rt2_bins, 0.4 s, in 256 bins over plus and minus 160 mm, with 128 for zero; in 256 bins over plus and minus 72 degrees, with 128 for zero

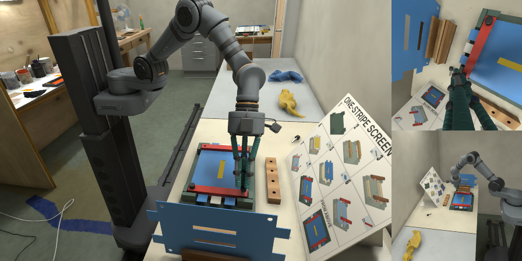R 574 -366 97, 0 -51 -86, -88 41 -24, 13. Base. Camera 583 -860 572, -22 83 -52, 97 22 -7

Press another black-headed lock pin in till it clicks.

0 128 128 124 128 128 128 255 128 128 128
